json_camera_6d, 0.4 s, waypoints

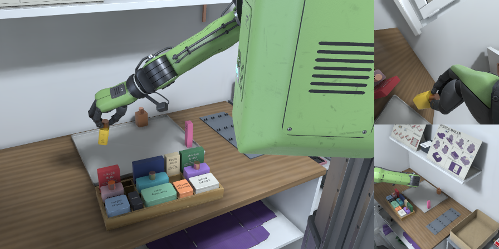R -224 -7 939, -35 55 76, -90 3 -43, 11, tips 14 33 124, 23 60 125, 6 59 125, -10 43 56. Base. Camera 662, 2 -88 -48
{"arm": {"position": [-0.224, -0.007, 0.939], "rotation": [0.262, 0.837, -0.481, -0.901, 0.033, -0.433], "gripper": 0.011, "thumb": [0.014, 0.033, 0.124], "index": [0.023, 0.060, 0.125], "middle": [0.006, 0.059, 0.125], "ring": [-0.010, 0.043, 0.056]}, "base": [0.000, 0.000, 0.000]}

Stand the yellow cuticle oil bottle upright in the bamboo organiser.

{"arm": {"position": [-0.163, 0.051, 0.891], "rotation": [0.569, 0.671, -0.475, -0.783, 0.264, -0.563], "gripper": 0.000, "thumb": [0.016, 0.047, 0.120], "index": [0.022, 0.053, 0.123], "middle": [0.006, 0.052, 0.122], "ring": [-0.010, 0.042, 0.056]}, "base": [0.000, 0.000, 0.001]}
